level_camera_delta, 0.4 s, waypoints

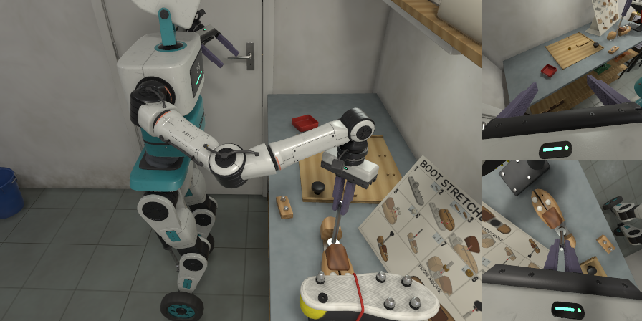R 246 659 648, 0 100 0, -70 0 71, 13. L -73 521 1423, 72 59 -37, -47 2 -88, 128. Base. Camera 843, -2 60 80, 100 4 0

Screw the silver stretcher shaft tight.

R500500500500403500515 B500500500
